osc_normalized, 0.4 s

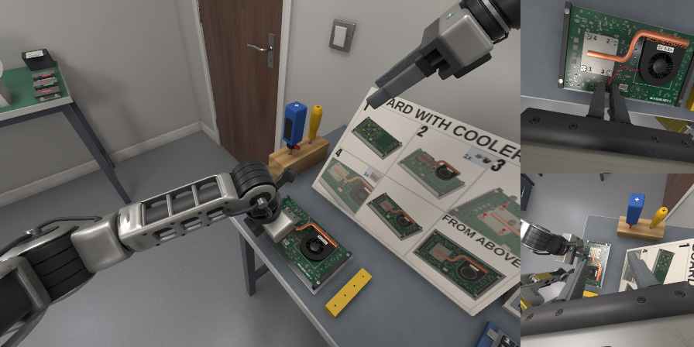R 427 -262 347, 37 44 -82, 77 -64 0, 62. L 382 -98 42, 11 -25 -96, -90 -43 1, 9. Base. Head -10 45. Camera 120 -14 506, 70 -12 -71, -17 -98 0

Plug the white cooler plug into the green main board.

[0.000, 0.000, 0.000, 0.000, 0.000, 0.000, -0.12, -0.054, -0.045, 0.044, -0.642, -0.227, 0.067, 1.00, 0.000, 0.000, 0.000, 0.000, 0.000]
